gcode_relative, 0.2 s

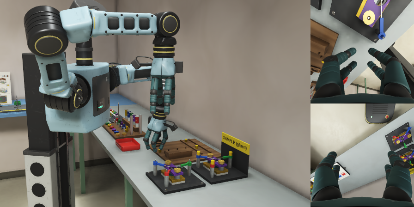R 389 -272 381, 0 0 -100, 0 100 0, 112, tips 19 -66 131, 19 66 131, -19 66 131, -19 -66 131. L 300 132 112, -14 6 -99, -45 -90 1, 26, tips 18 21 131, 19 -21 131, -19 -21 131, -19 21 131. Base. Camera 509 -1156 566, -16 97 -20, 99 16 1

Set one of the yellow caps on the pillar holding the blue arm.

T1 G91 G1 X0.0 Y0.9 Z0.2
T2 G91 G1 X1.4 Y43.5 Z-11.2 A-0.5 B-0.7 C-0.3 S25.9
